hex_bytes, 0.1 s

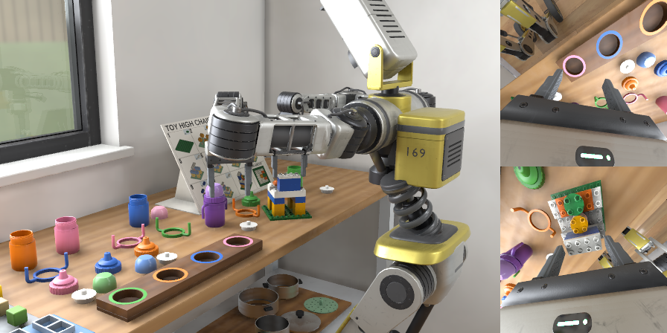R 114 410 1641, 0 100 0, 98 0 17, 75. L -51 376 1326, 0 100 0, -98 0 -17, 75. Base. Camera 545, 0 23 97, 100 0 0

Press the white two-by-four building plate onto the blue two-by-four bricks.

80C80E78B800800800518800800800800800800519800800800
